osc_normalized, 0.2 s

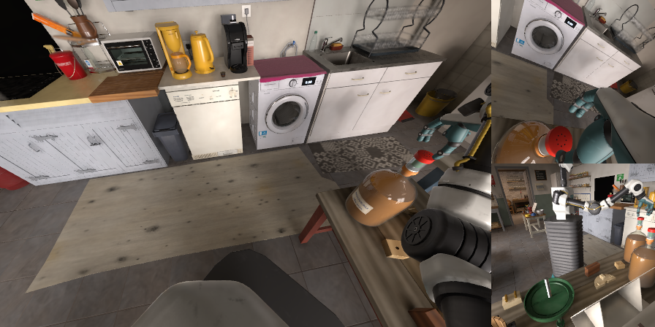R 703 -151 409, 0 1 -100, 90 44 0, 63, tips 15 8 124, 24 85 125, 6 86 125, -10 40 65, -21 39 59. Base. Camera 79 47 764, 50 43 -75, 63 -78 -3

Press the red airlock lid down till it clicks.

[0.104, 0.051, -0.008, 0.000, 0.000, 0.000, -0.31, 0.000, 0.000, 0.000, 0.000, 0.000, 0.000, 0.000, 0.000, 0.000, 0.000, 0.000, 0.000, 0.000, 0.000, 0.000, 0.000, 0.000, 0.000]
